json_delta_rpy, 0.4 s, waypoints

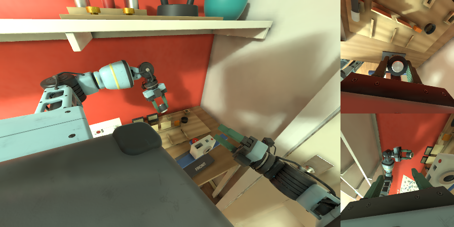R 422 166 306, -11 99 11, 31 14 -94, 76. L 400 487 248, 17 -36 -92, 97 -7 21, 45. Base. Head 51 39. Camera 114 67 615, 49 61 -63, 78 -63 0

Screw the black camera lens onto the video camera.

{"right": {"position": {"x": 3.0, "y": 22.7, "z": 3.5}, "rotation": {"roll": 0.2, "pitch": 2.8, "yaw": 0.3}}, "left": {"position": {"x": 18.3, "y": -143.2, "z": 53.3}, "rotation": {"roll": -24.8, "pitch": -7.2, "yaw": -3.4}, "grip": 0.32}}
